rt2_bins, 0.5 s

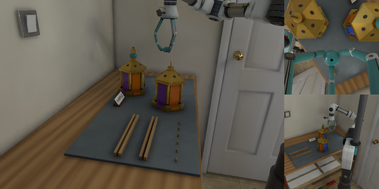R 325 -556 251, 0 -1 -100, -14 -99 1, 37, tips 0 -25 199, 22 13 199, -21 12 199. Base. Camera 915 326 441, -42 -82 -38, -89 45 2

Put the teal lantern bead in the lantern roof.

0 163 204 133 128 128 128 222 128 126 129 131 130 129 125 130 129 128 128 128
